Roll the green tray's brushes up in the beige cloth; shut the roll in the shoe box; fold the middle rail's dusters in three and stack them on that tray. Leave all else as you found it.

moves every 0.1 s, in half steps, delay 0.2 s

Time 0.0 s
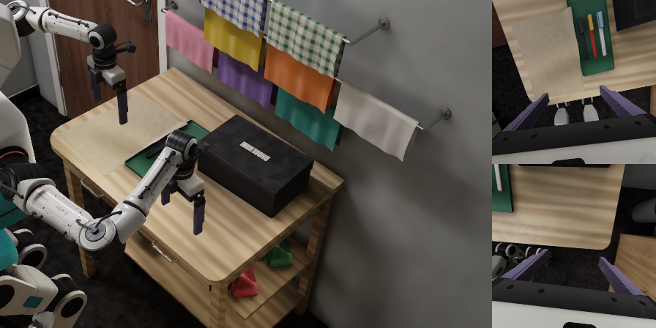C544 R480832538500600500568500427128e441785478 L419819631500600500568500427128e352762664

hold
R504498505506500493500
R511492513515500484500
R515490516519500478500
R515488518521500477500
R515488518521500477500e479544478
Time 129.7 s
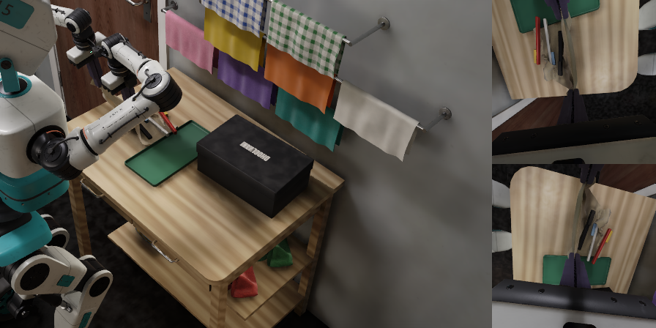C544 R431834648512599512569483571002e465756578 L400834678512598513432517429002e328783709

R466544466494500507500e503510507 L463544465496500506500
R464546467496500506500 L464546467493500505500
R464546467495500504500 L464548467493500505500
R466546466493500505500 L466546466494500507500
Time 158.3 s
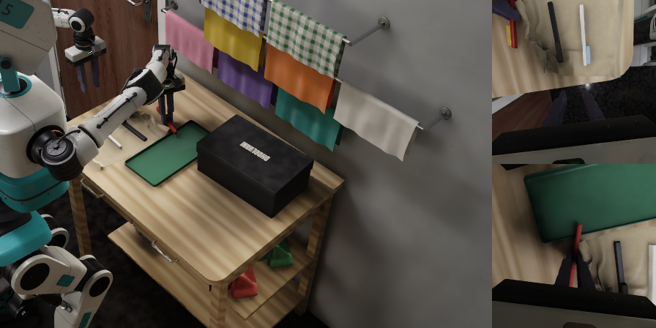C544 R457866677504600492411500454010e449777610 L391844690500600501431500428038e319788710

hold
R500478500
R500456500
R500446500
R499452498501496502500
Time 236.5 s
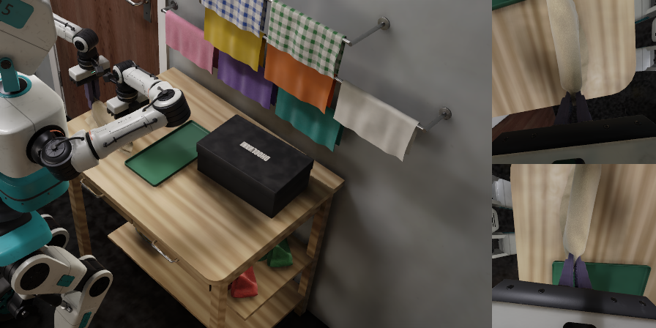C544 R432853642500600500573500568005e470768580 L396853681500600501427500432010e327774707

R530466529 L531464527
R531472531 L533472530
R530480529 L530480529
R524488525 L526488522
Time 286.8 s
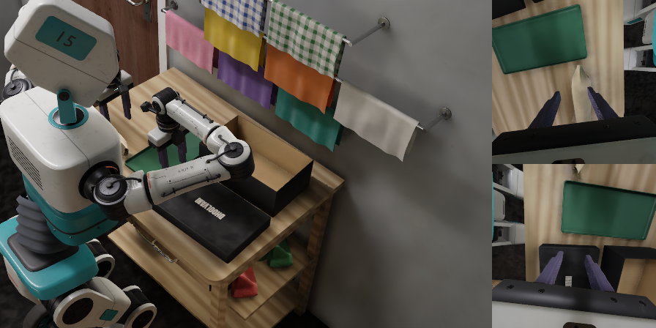C544 R466844602507600503570493571055e511774547 L418844649504600506430507429068e349777685

R420506571500502504500 L445506559497502503500
R419508569500502504500 L445508559497502503500
R419510569498502505500e435506578 L447510557497502503500
R420512571498504505503e429508574 L445512557497502503503
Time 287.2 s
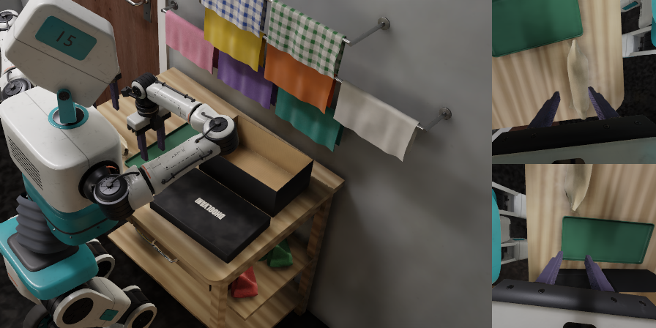C544 R448846617504600502571496570055e499775568 L406845662503600503428504430071e330785680

R421512573500504504500e424512569 L445512559497502503500
R425512567500502504500e428514557 L450512553497502503500
R455508540 L470508533
R486502514 L489502511
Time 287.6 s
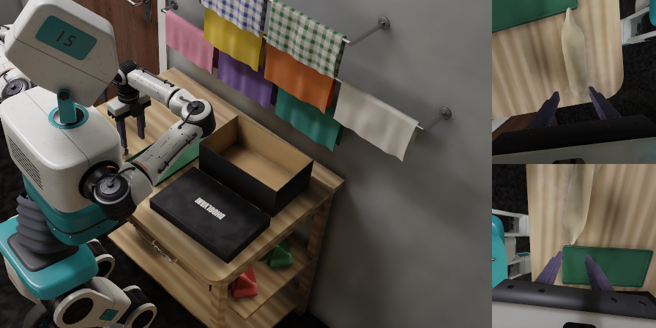C544 R430848633501600499573500568058e482778583 L394848674501600500427501431074e318791673

hold
hold
hold
hold
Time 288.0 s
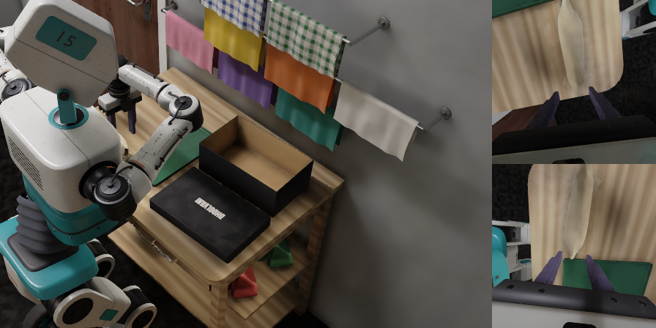C544 R426849636500600499573501568058e480778584 L391849677500600499427500432074e317791673

hold
hold
R500520500 L500520500
R500538500 L502538499
R500546500 L500546500501500502500
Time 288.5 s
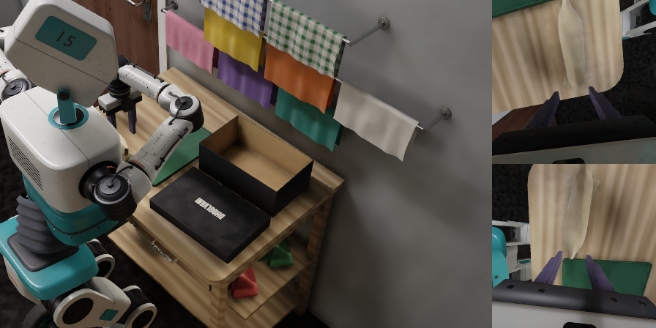C544 R426849636500600499573500568058e480779584 L391849677500600500427500432074e317791673

R502546499502500499500 L500546500
R501546502 L501544497
R501542502 L501542497
R500534500 L500534500
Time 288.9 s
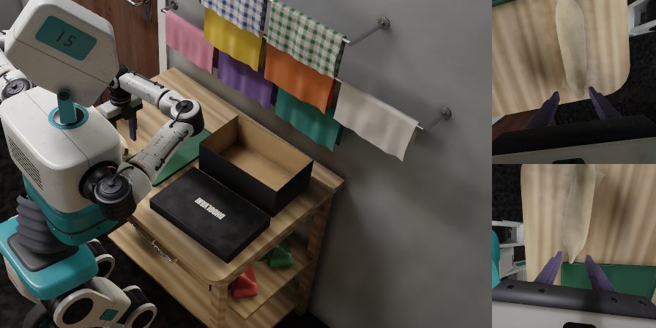C544 R426859636500600500573500568058e481784585 L392859677499600500427499432074e317792673

R500524500 L498524501
R501518502 L500518500
R501516502 L500516500
R502510499 L500510500
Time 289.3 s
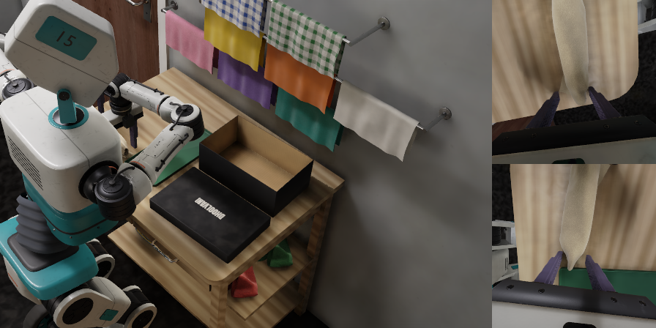C544 R426866636500600500573500568058e481788585 L391866677499600500427499432074e317793673

L500504500
R500500500
hold
R500500500500500500497 L500500500500500500497
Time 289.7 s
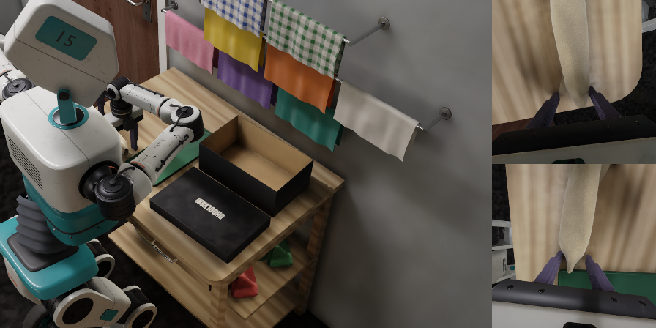C544 R427868636500600500573500568058e481788585 L392868677500600500427500432074e317793673

R500500500 L497500499
L497500497
R497500499500500500497 L496500495500500500497
R497500497 L496500495
R497500497500500500497 L494500496500500500497
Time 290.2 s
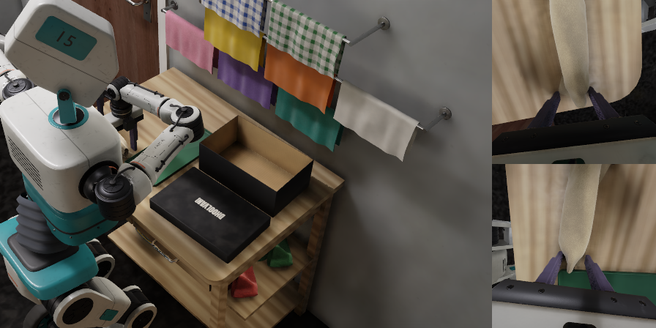C544 R427868636500600500573500568052e481788585 L391868676500600500427500432069e316793672

L494500496
R497500499500500500497 L495500498500500500497
Re498494501 L497500497
R499500498500500500497 L497500497500500500497
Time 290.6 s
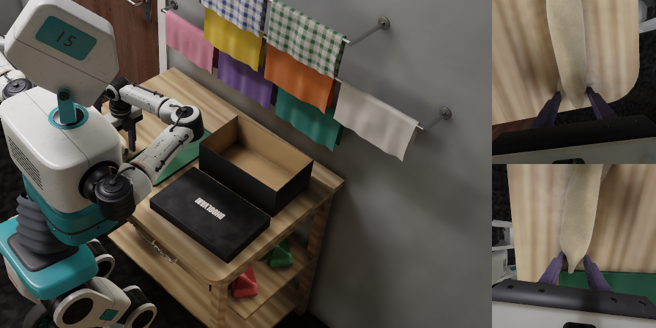C544 R426868636500600500573500568046e481788586 L390868675500600500427500432063e315793672

hold
R500500500500500500497 L500500500500500500497
hold
R500500500500500500497 L500500500500500500497
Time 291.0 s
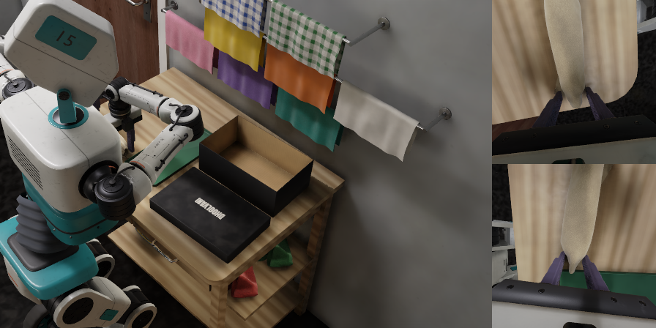C544 R426868635500600500573500568040e481788586 L389868675500600500427500432057e315793671

hold
R500500500500500500497 L500500500500500500497
hold
R500500500500500500497 L500500500500500500497
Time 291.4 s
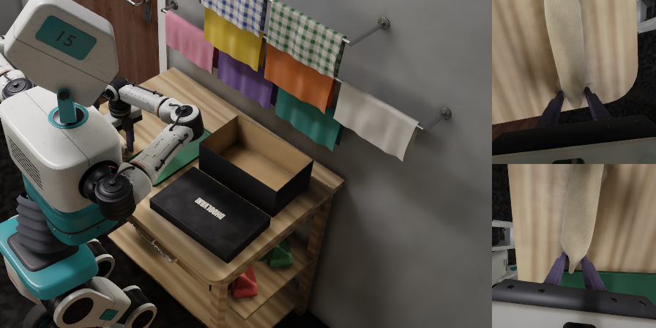C544 R426868635500600500573500568034e480788586 L389868675500600500427500432051e315793671

hold
R500500500500500500497 L500500500500500500497
hold
R500500500500500500497 L500500500500500500497
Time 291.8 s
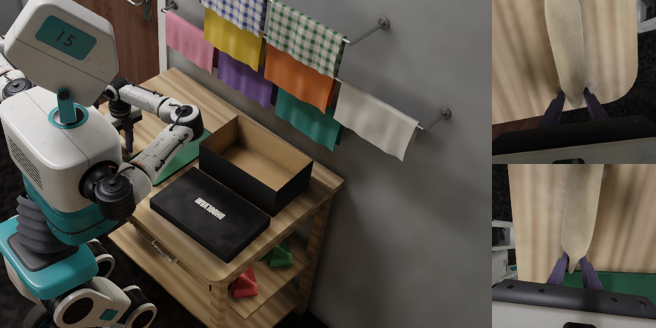C544 R426868635500600500573500568028e480788586 L389868675500600500427500432045e315793671

hold
R500500500500500500497 L500500500500500500497
hold
R500500500500500500497 L500500500500500500497
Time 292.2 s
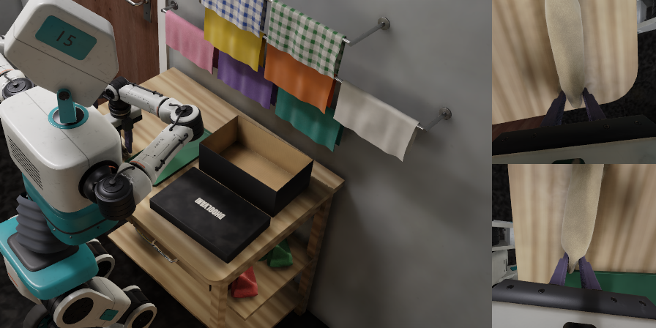C544 R426868635500600500573500568022e480787586 L389868675500600500427500432039e315793671

hold
R500500500500500500497 L500500500500500500497
hold
R502500499500500500497 L500500500500500500497
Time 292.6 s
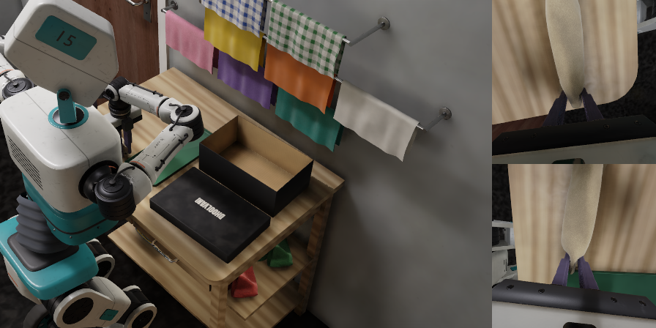C544 R426868635500600500573500568017e480787586 L390868675500600500427500432033e315793671

hold
R500500500500500500497 L500500500500500500497
hold
R500502500500500500497 L500500500500500500497
